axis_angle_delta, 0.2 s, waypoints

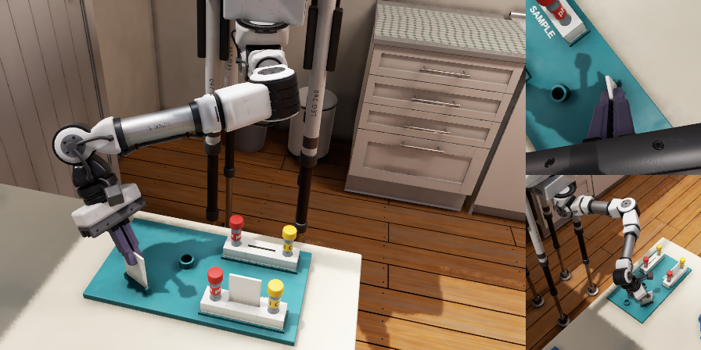R 827 -139 93, 25 44 -86, 87 -50 0, 3. Camera 1374 138 716, -80 -8 -59, -14 99 5

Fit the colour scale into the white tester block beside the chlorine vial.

position: -0.2 0.5 2.3; rotation: -0.01 -0.11 0.99 0.5; gripper: 0.0
